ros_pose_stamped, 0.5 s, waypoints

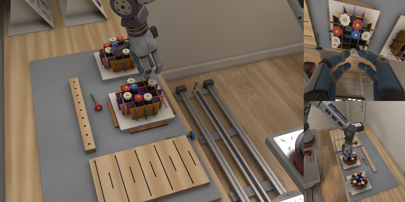R 620 -414 149, -21 -2 -98, 20 -98 -2, 18, tips 18 -17 147, 18 17 147, -18 17 147, -18 -17 147. Base. Camera 862 333 777, -23 -68 -70, -95 32 0
pose: {position: {x: 0.6202, y: -0.4144, z: 0.1489}, orientation: {x: 0.989, y: 0.099, z: -0.109, w: 0.001}}
gripper: {position: 0.0175}
thumb: {thumb_x: 0.0185, thumb_y: -0.0169, thumb_z: 0.1465}
index: {index_x: 0.0184, index_y: 0.0167, index_z: 0.1471}
middle: {middle_x: -0.0184, middle_y: 0.0166, middle_z: 0.1470}
ring: {ring_x: -0.0184, ring_y: -0.0172, ring_z: 0.1467}
base: {forward: 0.0000, left: 0.0000, turn_left: 0.000}

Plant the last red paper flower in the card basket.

pose: {position: {x: 0.7216, y: -0.4398, z: 0.1268}, orientation: {x: 0.855, y: 0.515, z: -0.064, w: 0.028}}
gripper: {position: 0.0127}
thumb: {thumb_x: 0.0185, thumb_y: -0.0159, thumb_z: 0.1465}
index: {index_x: 0.0184, index_y: 0.0127, index_z: 0.1464}
middle: {middle_x: -0.0184, middle_y: 0.0126, middle_z: 0.1464}
ring: {ring_x: -0.0184, ring_y: -0.0152, ring_z: 0.1457}
